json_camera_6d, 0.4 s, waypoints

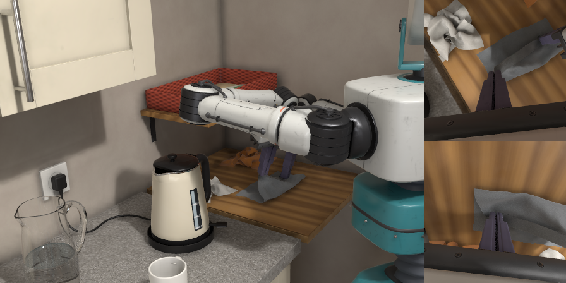R 247 110 1652, -17 87 46, -58 29 -76, 2. L 154 87 1480, -15 77 62, 87 -19 45, 2. Base. Camera 672, -4 -94 -33
{"right": {"position": [0.247, 0.110, 1.652], "rotation": [0.795, 0.399, -0.457, -0.581, 0.286, -0.762], "gripper": 0.002}, "left": {"position": [0.154, 0.087, 1.480], "rotation": [-0.466, -0.612, 0.639, 0.872, -0.193, 0.451], "gripper": 0.002}, "base": [0.000, 0.000, 0.000]}

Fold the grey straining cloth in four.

{"right": {"position": [0.253, 0.098, 1.648], "rotation": [0.795, 0.397, -0.459, -0.582, 0.286, -0.761], "gripper": 0.004}, "left": {"position": [0.153, 0.088, 1.481], "rotation": [-0.466, -0.611, 0.640, 0.872, -0.193, 0.451], "gripper": 0.004}, "base": [0.000, 0.000, 0.000]}
